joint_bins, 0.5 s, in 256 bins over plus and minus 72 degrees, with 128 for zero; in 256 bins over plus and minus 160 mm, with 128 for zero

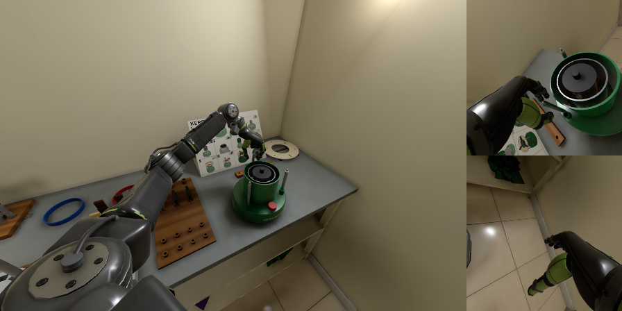R joints -24 13 -1 74 1 -19 0, 224 -325 511, -10 -20 -97, 99 7 -12, 96, tips 15 -12 123, 21 106 124, 4 106 125, -13 107 122, -28 104 102. L joints 71 41 -44 64 85 -82 -39, 606 290 1041, 0 -1 -100, -60 80 -1, 31, tips 15 -24 124, 24 -69 125, 6 -70 125, -10 -40 66, -21 -40 59. Torso joints 451. Base. Head 34 35. Camera 95 50 1438, 68 46 -57, 56 -83 0

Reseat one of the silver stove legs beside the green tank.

128 128 128 128 128 128 128 255 128 128 128 128 128 128 128 128 128 128 128 128 128 128 128 128 128 128 128 128 128 128 59 128 124 128 128 131 128 129 131 128 128 128 128 128 128 128 128 128 128 128 128 128
